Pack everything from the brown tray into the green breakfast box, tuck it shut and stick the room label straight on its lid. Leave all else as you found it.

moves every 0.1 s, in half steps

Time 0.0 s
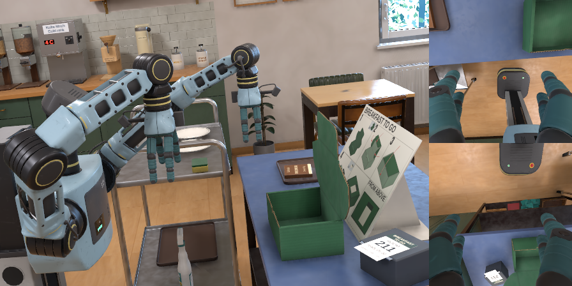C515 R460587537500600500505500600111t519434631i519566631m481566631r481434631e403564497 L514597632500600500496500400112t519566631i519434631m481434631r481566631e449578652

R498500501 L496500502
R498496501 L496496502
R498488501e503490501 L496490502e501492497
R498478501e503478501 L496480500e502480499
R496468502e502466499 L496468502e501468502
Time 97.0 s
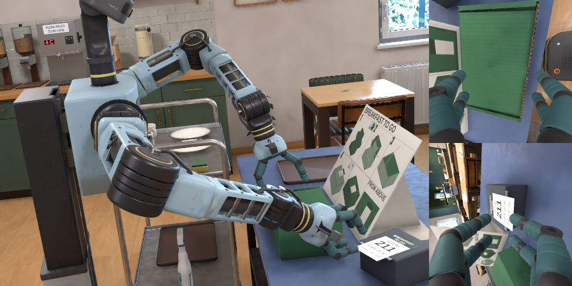C515 R556627511577553536452585478025t519479631i519520631m481520631r481479631e462562448 L532621586526595484404525489099t519558631i519442631m481442632r481558631e479537654

R496500502 L581460546458496515500
L581460546458496515500
L579460547458496515500
L579462547458496515500
L574464545460496514500
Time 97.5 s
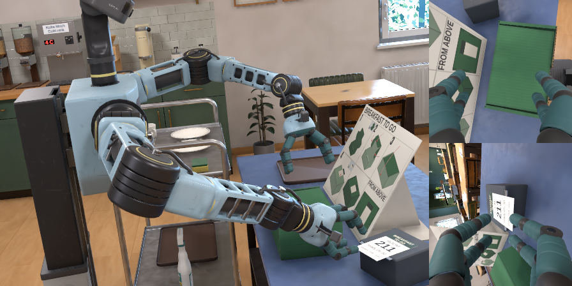C515 R556627511577553536452585478025t519479631i519520631m481520631r481479631e462563448 L550612595515588454402507481099t519558631i519442631m481442632r481558631e478551662

L549476530471498509500
L522488514486498504500
L503496501
hold
hold
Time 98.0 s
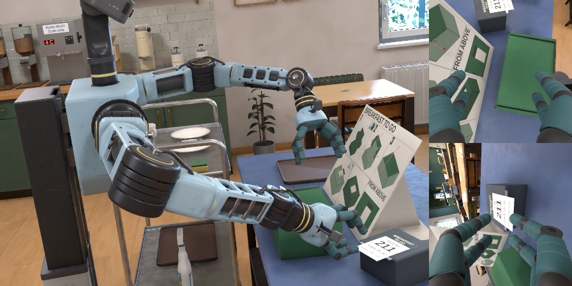C515 R556627511577553536452585478025t519479631i519520631m481520631r481479631e462563448 L557609599512582444402500479099t519558631i519442631m481442632r481558631e480556660

hold
hold
L499500503
hold
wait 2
R508520503
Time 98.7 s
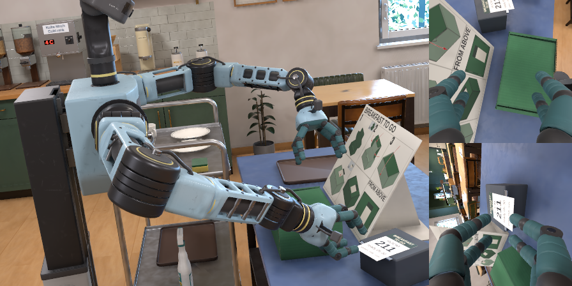C515 R556627511577553536452585478025t519479631i519520631m481520631r481479631e462563448 L557609599512582444402500479099t519558631i519442631m481442632r481558631e480556660

R519544509
R527556516 L498500501
R531550519
R532540521
R529528520
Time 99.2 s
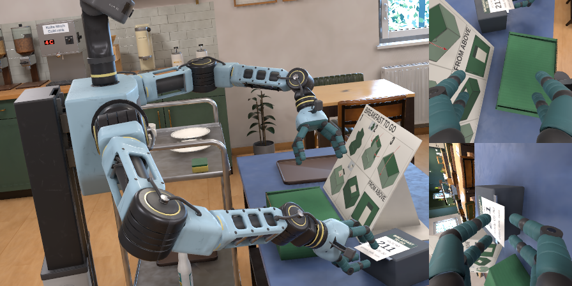C515 R563639514577553536451585478025t519479631i519520631m481520631r481479631e462583452 L557609599512582444402500479099t519558631i519442631m481442632r481558631e480556660

R517514514
hold
R499500503
hold
hold
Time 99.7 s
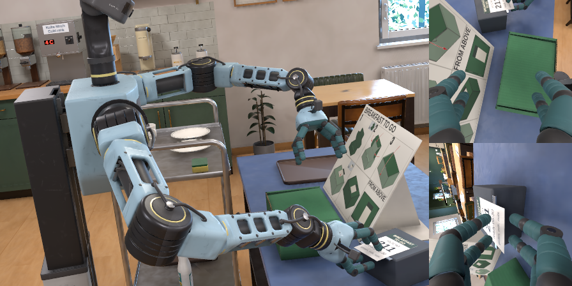C515 R565640516577553536452585478025t519479631i519520631m481520631r481479631e464586454 L557609599512582444402500479099t519558631i519442631m481442632r481558631e480556660

Rt500504500i500496500m500495500r500504500
hold
Rt500504500m500495500r500504500
Rt500504500i500496500m500495500r500504500
Rt500504500i500496500m500495500r500504500
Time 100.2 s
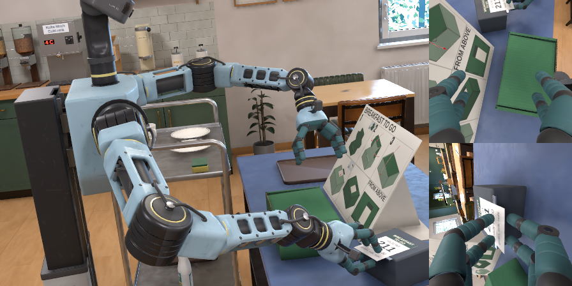C515 R565640516577553536452585478014t519485631i519516631m481514631r481484631e464586454 L557609599512582444402500479099t519558631i519442631m481442632r481558631e480556660

Rt500504500i500496500m500495500r500504500
Rt500504500i500496500m500495500r500504500
Rt500504500i500496500m500495500r500504500
Rt500504500i500496500m500495500r500504500
Rt500504500i500496500m500495500r500504500
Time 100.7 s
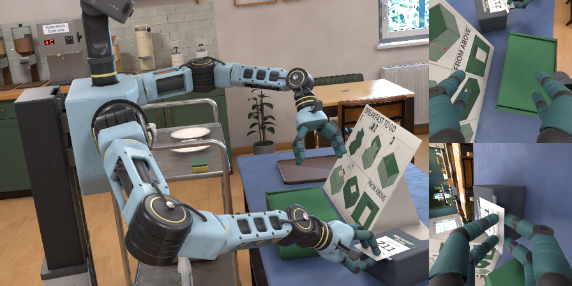C515 R565640516577553536452585478003t519491631i519510631m481508631r481490631e464586454 L557609599512582444402500479099t519558631i519442631m481442632r481558631e480556660

Rt500504500i500496500r500504500
Rt500499500i500496500m500500499r500499500
Rt500501500i500500501m500498499r500501500
Rt500505498i500494497m500490496r500508497
Rt500511495i500487493m500484492r500516493
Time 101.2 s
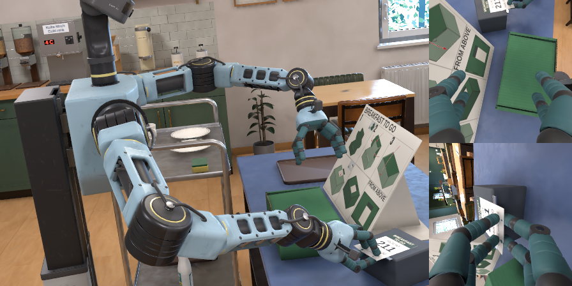C515 R565640516577553536452585478000t519492631i519507631m481506631r481491631e464586454 L557609599512582444402500479099t519558631i519442631m481442632r481558631e480556660

Rt500513493i500482490m500479489r500520490
R496496500i500484491r500518490
R492482497i500485492m500481490
R487464495t500512495r500517491
R481442493m500482490
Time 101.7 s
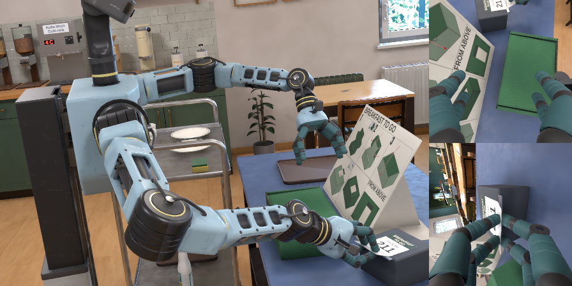C515 R565636515577553536452585478000t519494630i519505630m481504630r481493630e464584453 L558609599512582444402500479099t519558631i519442631m481442632r481558631e480556660

R477424493
R477414493
R477410498
R469418523500504500500
R459432554500510500500
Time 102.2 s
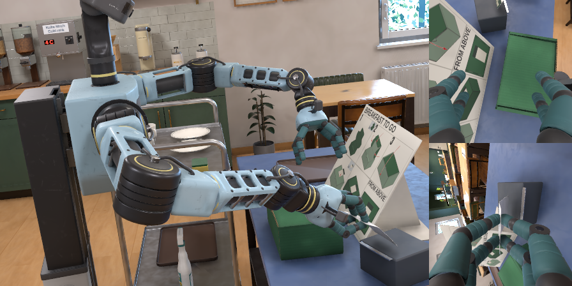C515 R559618516577553534451585479000t519494630i519506630m481504630r481493630e462566448 L557609599512582444402500479099t519558631i519442631m481442632r481558631e480556660

R450458587500516500500
R449478609499518498500
R450492620499520498500
R451496626500522500500
R451498626500522500500
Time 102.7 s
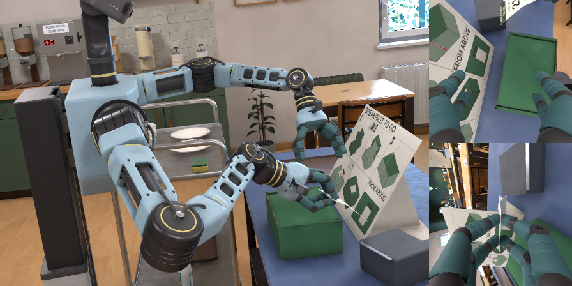C515 R549614540582554522448584486000t519494630i519505630m481504631r481493630e468592458 L557609599512582444402500479099t519558631i519442631m481442632r481558631e480556660

R450498629502522499500
R449498627501522497500
R447500628500522500500
R448500626500522500500
R450500620500520500500
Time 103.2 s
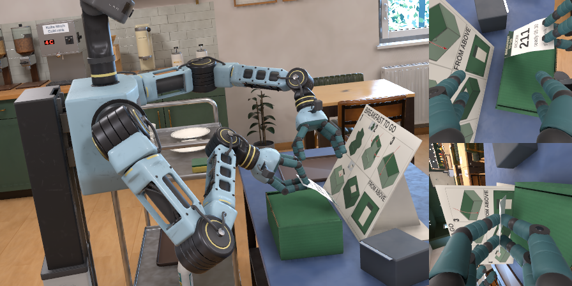C515 R538614569584553507447585496000t519494630i519505630m481504631r481493630e479614492 L557609599512582444402500479099t519558631i519442631m481442632r481558631e480556660

R465498582
R481498540500506500500
hold
hold
hold
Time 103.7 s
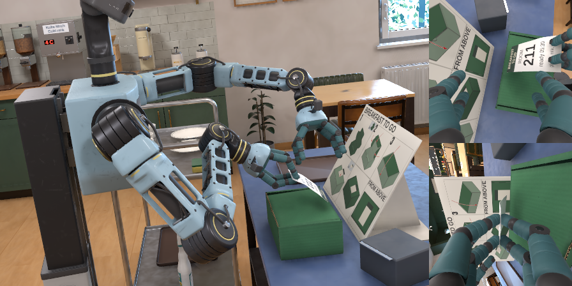C515 R535614576585553503447585498000t519494630i519505630m481504630r481493630e481616506 L557609599512582444402500479099t519558631i519442631m481442632r481558631e480556660

hold
hold
hold
hold
R498500496
hold
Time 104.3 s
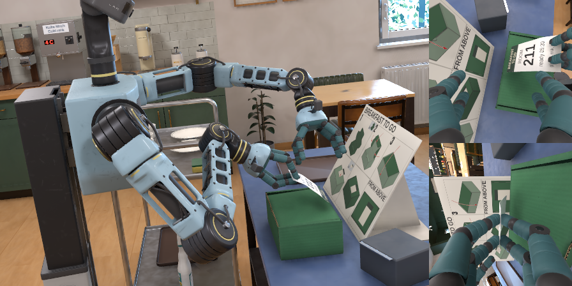C515 R535614576585553503447585498000t519494630i519505630m481504630r481493630e481616505 L557609599512582444402500479099t519558631i519442631m481442632r481558631e480556660

Rt500510495i500485492m500483491r500518490
hold
hold
R499508498 L506508489497496499500
R498518496 L513516476495490498500
R496522495 L521522468492486497500
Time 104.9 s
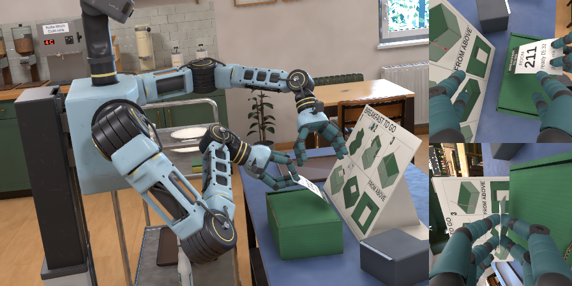C515 R535616576585553503447585498000t519494630i519505630m481504631r481493630e480617505 L559610597514581443403500477099t519558631i519442631m481442632r481558631e481557659

R491522495 L520524467492486497500
R488520497499500503500 L518526467492486497500
R482518499500500504500 L514528467494488496500
R480522500500500509500 L512528468495490498500
R478526499500500513500 L508528470497494497500e507514477
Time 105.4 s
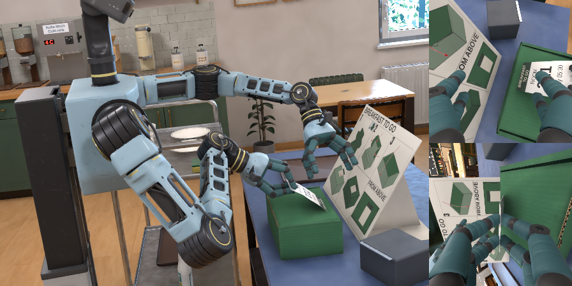C515 R532621576583555503445583498000t519494630i519505630m481504631r481493630e478618503 L563617590520578441406500467099t519558631i519442631m481442632r481558631e483562655

R479532498499500516500 L504530470497496497500e511514475
R484534499499500518500 L499530470
R488532499499500518500 L495530471499498498500
R493528499500500520500 L494532472500498500500
R497522499498500521500 L494532472
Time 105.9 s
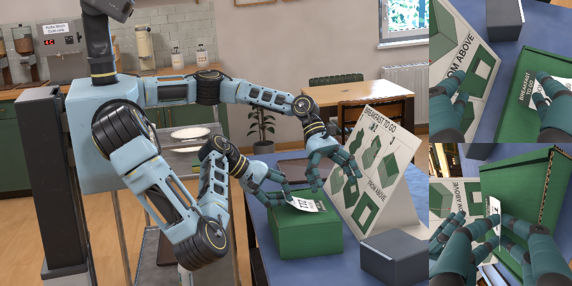C515 R529628575575566503434575497000t519494630i519505630m481504631r481493630e476619503 L564624583522577440406500465099t519558631i519442631m481442632r481558631e484565650

R500514500499500522500 L495530474
R503508501498500521500e501504517 L496528482
R503504501499500518500 L497524493
R500502500 L497520499
L497518499
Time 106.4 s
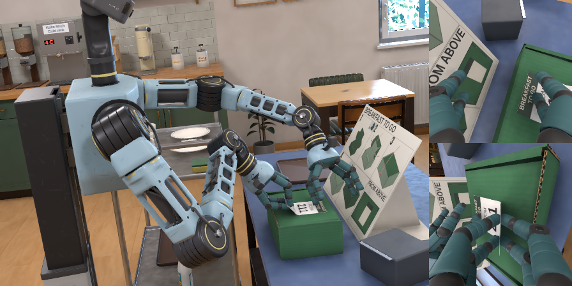C515 R529631575564576502424565497000t519494630i519505630m481504631r481493630e476620506 L563630580522577440406500465099t519558631i519442631m481442632r481558631e485569647

L497512499
hold
hold
Lr500499500
L488496499
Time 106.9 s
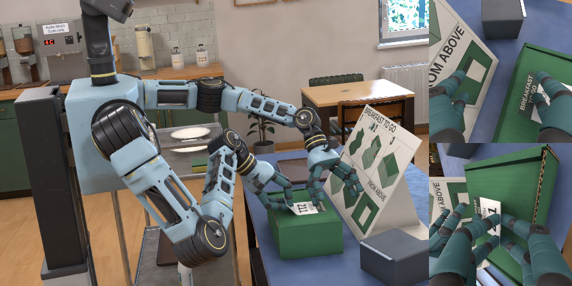C515 R529631575564576502424564497000t519494630i519505630m481504631r481493630e476620506 L563631580521577439406498465099t519558631i519442631m481442632r481559631e485569646

L479484498r500499501
L468484497
L460492499
L467510500
L482522499
